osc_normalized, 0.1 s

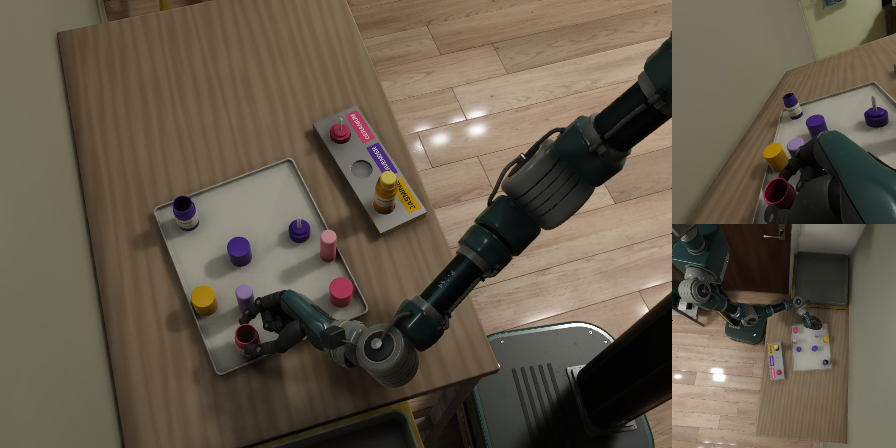R 665 -57 884, 86 8 -50, 9 -100 -1, 16, tips 15 26 125, 15 69 126, 6 44 73, -10 40 65, -21 40 59. Camera 615 297 1896, -9 -45 -89, -99 16 2

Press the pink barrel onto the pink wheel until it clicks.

[0.000, 0.001, 0.065, 0.000, 0.000, 0.000, 0.99, 0.000, 0.007, 0.000, 0.000, -0.007, 0.000, 0.000, 0.000, 0.000, 0.000, 0.000, 0.000, 0.000, 0.000, 0.000]
